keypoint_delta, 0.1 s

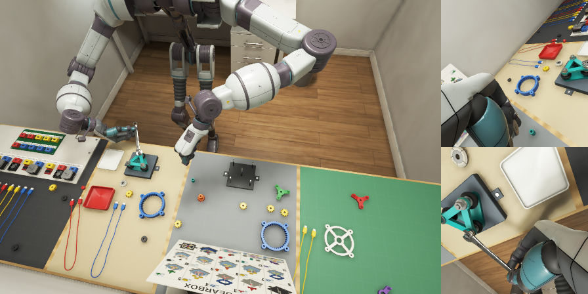R -457 882 643, 95 10 28, -11 99 5, 0, tips 22 48 153, 30 68 154, 6 66 154. L -156 811 451, 0 100 0, 61 0 79, 0, tips 30 -54 100, 26 -60 154, 8 -54 93. Base. Camera 984, -4 85 52, 100 4 0

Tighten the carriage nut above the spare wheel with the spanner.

R500500500500500499500500499t500514495i499489495m500494497 L500500500t500499500i500500500m500500500 B500500500
